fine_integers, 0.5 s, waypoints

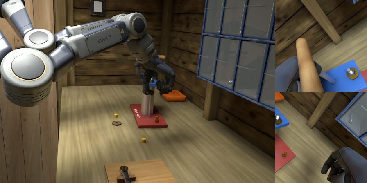R 619 -94 153, -3 3 -100, 97 25 -3, 10, tips 17 29 107, 17 65 108, 6 43 74, -10 40 66, -21 39 59. L 634 143 159, 0 0 -100, -98 -18 0, 7, tips 18 -31 106, 18 -63 107, 6 -43 74, -10 -40 66, -21 -40 59. Base. Camera 429 -817 377, 17 95 -27, 99 -16 5
61907,-9438,15304,-18950,-24510,-14,998,1726,2913,10666,1737,6513,10826,640,4308,7378,-976,4008,6623,-2143,3881,5943,63380,14253,15915,-24076,20166,14,657,1757,-3149,10601,1794,-6268,10739,625,-4343,7423,-958,-4031,6623,-2092,-3954,5921,0,0,0

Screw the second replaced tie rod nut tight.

61875,-9427,15333,-18950,-24510,-22,973,1726,2893,10669,1705,6514,10816,636,4329,7344,-978,4012,6624,-2125,3879,5953,64215,15183,15941,-23156,21240,17,1115,1748,-2897,10696,1794,-6468,10739,620,-4346,7437,-960,-4043,6568,-2068,-3950,5921,-4,-10,0
